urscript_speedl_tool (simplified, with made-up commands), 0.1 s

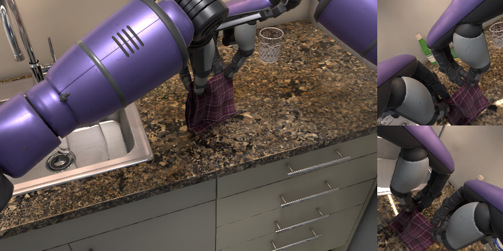R 76 575 851, -10 99 -5, -80 -5 60, 0, tips 27 72 216, 41 96 219, 11 96 218, -18 75 98, -39 73 89. L -4 574 790, 8 99 8, 37 4 -93, 0, tips 27 -70 215, 41 -96 219, 10 -96 217, -17 -75 98, -38 -74 89. Camera 713, -3 67 74, 100 4 0

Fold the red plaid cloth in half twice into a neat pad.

right: speedl(in_tool([-0.002, -0.003, -0.004, 0.00, 0.00, 0.00]), a=5)
right: rq_move(255)
right: set_thumb([0.000, 0.000, 0.000])
right: set_index([0.000, 0.000, 0.000])
right: set_middle([0.000, 0.000, 0.000])
right: set_ring([0.000, 0.000, 0.000])
right: set_little([0.000, 0.000, 0.000])
left: speedl(in_tool([0.003, 0.006, -0.002, 0.00, 0.00, 0.00]), a=5)
left: rq_move(255)
left: set_thumb([0.000, 0.000, 0.000])
left: set_index([0.000, 0.000, 0.000])
left: set_middle([0.000, 0.000, 0.000])
left: set_ring([0.000, 0.000, 0.000])
left: set_little([0.000, 0.000, 0.000])
